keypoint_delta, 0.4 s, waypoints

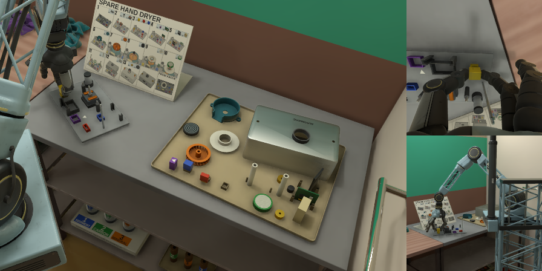R -415 924 1085, -4 100 2, -58 -4 81, 18, tips 0 -21 175, 30 97 175, 0 21 177, -30 97 175. Base. Camera 1823, 7 72 69, 100 -9 0

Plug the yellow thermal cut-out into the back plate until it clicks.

R499514499492500512509501488t500527488i500498501m500458478r500498501 B500500500
